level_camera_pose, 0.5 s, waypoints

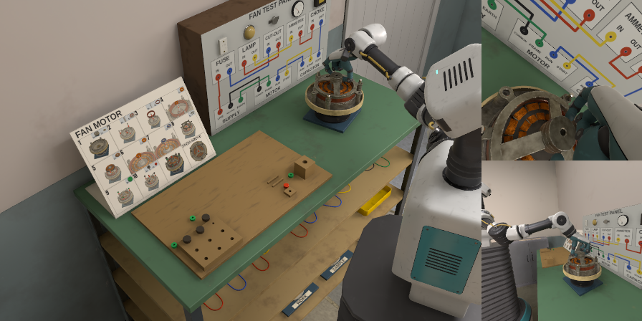R 300 941 1455, 2 100 2, -67 0 74, 28, tips 15 17 107, 16 76 107, 7 45 63, -11 43 56, -22 42 51. Base. Camera 1098, -3 67 74, 100 4 0
R575735614502600502433500574028t500500500i500500500m500500500r500500500l500500500 B500500500

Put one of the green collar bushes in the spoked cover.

R575730614501600501433500574028t501499500i500501500m500499511r500498508l501498506
